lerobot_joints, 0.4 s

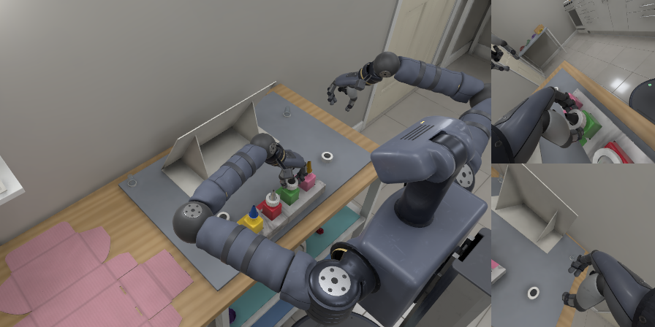R joints 127 80 -110 117 83 -70 34, 489 -350 1113, 0 0 -100, 100 10 0, 40, tips 14 19 124, 24 74 125, 6 74 125, -10 40 66, -21 39 59. L joints 92 22 -94 100 110 -54 -31, 427 -65 993, -1 1 -100, 22 98 0, 33, tips 15 -22 124, 23 -70 125, 6 -70 125, -10 -43 56, -22 -42 51. Torso joints 698. Base. Camera -85 600 1985, 50 -45 -74, -67 -74 1
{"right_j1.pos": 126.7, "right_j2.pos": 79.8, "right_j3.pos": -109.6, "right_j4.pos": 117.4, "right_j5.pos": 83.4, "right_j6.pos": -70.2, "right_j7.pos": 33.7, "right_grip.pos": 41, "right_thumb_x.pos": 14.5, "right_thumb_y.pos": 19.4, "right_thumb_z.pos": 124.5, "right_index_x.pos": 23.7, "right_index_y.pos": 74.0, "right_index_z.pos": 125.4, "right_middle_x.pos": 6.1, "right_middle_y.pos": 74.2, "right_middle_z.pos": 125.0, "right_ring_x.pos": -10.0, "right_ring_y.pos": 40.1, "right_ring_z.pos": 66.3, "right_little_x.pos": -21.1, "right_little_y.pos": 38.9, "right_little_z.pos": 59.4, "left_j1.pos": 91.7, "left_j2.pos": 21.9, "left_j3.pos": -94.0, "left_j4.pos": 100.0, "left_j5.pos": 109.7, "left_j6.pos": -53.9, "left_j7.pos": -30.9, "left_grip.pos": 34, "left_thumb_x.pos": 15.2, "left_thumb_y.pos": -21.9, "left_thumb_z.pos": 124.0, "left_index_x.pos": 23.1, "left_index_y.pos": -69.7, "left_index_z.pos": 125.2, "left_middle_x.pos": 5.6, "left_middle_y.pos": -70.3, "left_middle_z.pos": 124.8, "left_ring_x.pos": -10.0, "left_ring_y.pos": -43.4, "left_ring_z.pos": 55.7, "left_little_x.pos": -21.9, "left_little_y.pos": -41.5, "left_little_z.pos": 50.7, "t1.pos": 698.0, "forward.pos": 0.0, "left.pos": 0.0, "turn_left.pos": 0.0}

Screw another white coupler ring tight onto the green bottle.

{"right_j1.pos": 127.0, "right_j2.pos": 79.7, "right_j3.pos": -109.4, "right_j4.pos": 117.1, "right_j5.pos": 83.8, "right_j6.pos": -70.6, "right_j7.pos": 33.4, "right_grip.pos": 41, "right_thumb_x.pos": 14.6, "right_thumb_y.pos": 19.4, "right_thumb_z.pos": 124.5, "right_index_x.pos": 23.7, "right_index_y.pos": 74.1, "right_index_z.pos": 125.4, "right_middle_x.pos": 6.1, "right_middle_y.pos": 74.3, "right_middle_z.pos": 124.9, "right_ring_x.pos": -10.0, "right_ring_y.pos": 40.1, "right_ring_z.pos": 66.3, "right_little_x.pos": -20.7, "right_little_y.pos": 38.9, "right_little_z.pos": 59.6, "left_j1.pos": 87.1, "left_j2.pos": 8.8, "left_j3.pos": -87.8, "left_j4.pos": 78.7, "left_j5.pos": 123.1, "left_j6.pos": -85.6, "left_j7.pos": -80.3, "left_grip.pos": 19, "left_thumb_x.pos": 17.6, "left_thumb_y.pos": -49.1, "left_thumb_z.pos": 115.9, "left_index_x.pos": 21.7, "left_index_y.pos": -56.4, "left_index_z.pos": 121.9, "left_middle_x.pos": 5.5, "left_middle_y.pos": -56.9, "left_middle_z.pos": 119.9, "left_ring_x.pos": -10.3, "left_ring_y.pos": -42.8, "left_ring_z.pos": 55.9, "left_little_x.pos": -21.3, "left_little_y.pos": -41.7, "left_little_z.pos": 51.4, "t1.pos": 694.8, "forward.pos": 0.0, "left.pos": 0.0, "turn_left.pos": 0.0}
